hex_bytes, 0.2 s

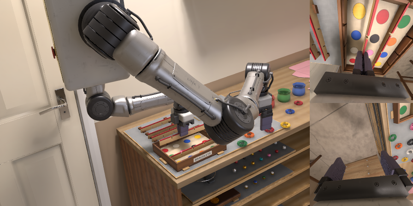R 291 639 1128, 0 100 0, -31 0 95, 94. L 34 779 1325, -3 100 -2, 51 0 -86, 2. Base. Camera 864, -5 43 90, 99 11 0

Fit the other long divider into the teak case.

800800800800800800000801823801800800800FF6800800800
